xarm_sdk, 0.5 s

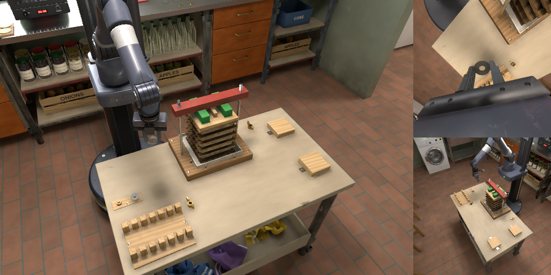R 530 28 262, -13 1 -99, 39 92 -4, 35. Base. Camera 1335 -140 1055, -64 31 -70, 42 91 1
arm.set_servo_cartesian([530.5, 28.3, 261.7, -177.7, -7.4, 156.7])
arm.set_gripper_position(270)
base.move(0.0, 0.0, 0.0)

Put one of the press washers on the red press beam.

arm.set_servo_cartesian([490.5, 122.9, 357.5, -179.1, -2.3, 171.9])
arm.set_gripper_position(0)
base.move(0.0, 0.1, 0.0)
